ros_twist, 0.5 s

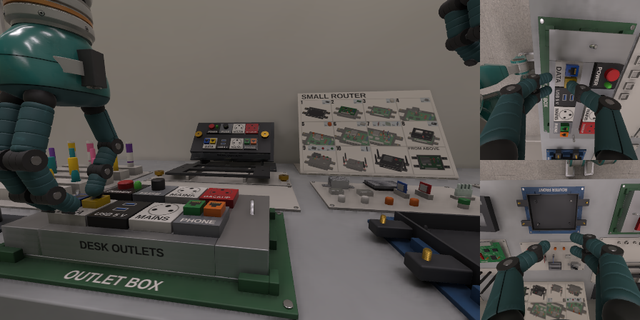R 413 -231 216, 0 0 -100, 0 100 0, 30, tips 0 -24 146, 12 23 147, -12 23 147. L 362 200 70, 2 0 -100, 100 -4 2, 21, tips 0 19 144, 12 -20 147, -12 -20 147. Base. Camera 183 10 133, 98 11 -15, 11 -99 0

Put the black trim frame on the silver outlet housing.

right_twist: {linear: {x: 0.000, y: 0.000, z: 0.000}, angular: {x: 0.00, y: 0.00, z: 0.00}}
right_gripper: {position: 0.031}
right_thumb: {thumb_x: 0.000, thumb_y: 0.000, thumb_z: 0.000}
right_index: {index_x: 0.000, index_y: 0.000, index_z: 0.000}
right_middle: {middle_x: 0.000, middle_y: 0.000, middle_z: 0.000}
left_twist: {linear: {x: 0.068, y: -0.013, z: 0.072}, angular: {x: 0.00, y: 0.00, z: 0.00}}
left_gripper: {position: 0.051}
left_thumb: {thumb_x: 0.000, thumb_y: 0.028, thumb_z: -0.003}
left_index: {index_x: 0.000, index_y: -0.033, index_z: 0.000}
left_middle: {middle_x: 0.000, middle_y: -0.033, middle_z: 0.000}
cmd_vel: {linear: {x: 0.000, y: 0.000}, angular: {z: 0.000}}
